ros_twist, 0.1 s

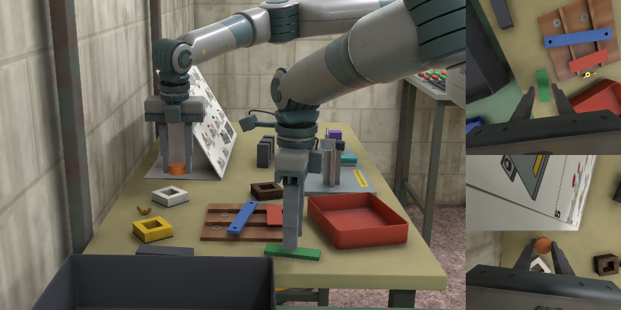R 739 -34 50, 1 -10 -100, -100 1 -1, 40. L 494 299 36, 0 0 -100, -22 -98 0, 45. Base. Camera 562 1195 454, 4 -96 -29, -100 -4 0

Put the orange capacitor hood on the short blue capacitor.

right_twist: {linear: {x: -0.192, y: -0.004, z: 0.121}, angular: {x: -0.04, y: 0.06, z: 0.12}}
right_gripper: {position: 0.032}
left_twist: {linear: {x: 0.000, y: 0.000, z: 0.000}, angular: {x: 0.00, y: 0.00, z: 0.00}}
left_gripper: {position: 0.045}
cmd_vel: {linear: {x: 0.000, y: 0.000}, angular: {z: 0.00}}
